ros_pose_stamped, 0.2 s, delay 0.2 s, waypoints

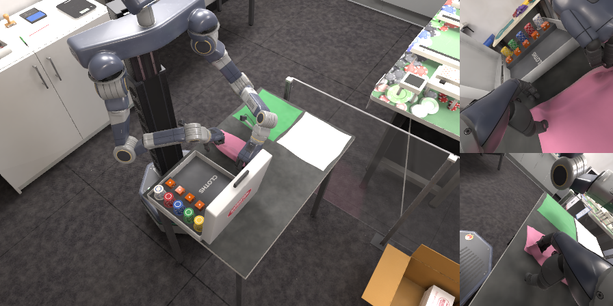R 275 78 15, -1 2 -100, -18 98 2, 51, tips 16 13 124, 24 79 126, 7 79 126, -10 40 66, -22 39 60. L 454 118 16, 0 -1 -100, -18 98 -1, 51, tips 16 -13 124, 24 -79 125, 7 -80 125, -10 -41 66, -21 -39 60. Base. Camera 1118 -474 1284, -48 37 -80, 63 78 -2
right_pose: {position: {x: 0.2752, y: 0.0782, z: 0.0153}, orientation: {x: 0.092, y: -0.996, z: -0.012, w: 0.003}}
right_gripper: {position: 0.0508}
right_thumb: {thumb_x: 0.0158, thumb_y: 0.0135, thumb_z: 0.1244}
right_index: {index_x: 0.0238, index_y: 0.0794, index_z: 0.1259}
right_middle: {middle_x: 0.0066, middle_y: 0.0793, middle_z: 0.1256}
right_ring: {ring_x: -0.0102, ring_y: 0.0399, ring_z: 0.0658}
right_little: {little_x: -0.0216, little_y: 0.0391, little_z: 0.0597}
left_pose: {position: {x: 0.4535, y: 0.1180, z: 0.0157}, orientation: {x: 0.090, y: -0.996, z: 0.003, w: 0.001}}
left_gripper: {position: 0.0508}
left_thumb: {thumb_x: 0.0163, thumb_y: -0.0134, thumb_z: 0.1243}
left_index: {index_x: 0.0239, index_y: -0.0788, index_z: 0.1251}
left_middle: {middle_x: 0.0066, middle_y: -0.0795, middle_z: 0.1253}
left_ring: {ring_x: -0.0098, ring_y: -0.0405, ring_z: 0.0656}
left_little: {little_x: -0.0215, little_y: -0.0390, little_z: 0.0598}
base: {forward: 0.0000, left: 0.0000, turn_left: 0.000}

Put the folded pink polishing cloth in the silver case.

right_pose: {position: {x: 0.2784, y: 0.0785, z: 0.0139}, orientation: {x: 0.092, y: -0.996, z: -0.012, w: 0.003}}
right_gripper: {position: 0.0506}
right_thumb: {thumb_x: 0.0145, thumb_y: 0.0131, thumb_z: 0.1244}
right_index: {index_x: 0.0236, index_y: 0.0790, index_z: 0.1252}
right_middle: {middle_x: 0.0063, middle_y: 0.0793, middle_z: 0.1251}
right_ring: {ring_x: -0.0102, ring_y: 0.0398, ring_z: 0.0658}
right_little: {little_x: -0.0214, little_y: 0.0392, little_z: 0.0598}
left_pose: {position: {x: 0.4558, y: 0.1178, z: 0.0151}, orientation: {x: 0.091, y: -0.996, z: 0.000, w: -0.002}}
left_gripper: {position: 0.0490}
left_thumb: {thumb_x: 0.0143, thumb_y: -0.0154, thumb_z: 0.1243}
left_index: {index_x: 0.0239, index_y: -0.0794, index_z: 0.1251}
left_middle: {middle_x: 0.0065, middle_y: -0.0796, middle_z: 0.1253}
left_ring: {ring_x: -0.0099, ring_y: -0.0406, ring_z: 0.0652}
left_little: {little_x: -0.0209, little_y: -0.0391, little_z: 0.0591}
base: {forward: 0.0000, left: 0.0003, turn_left: 0.000}
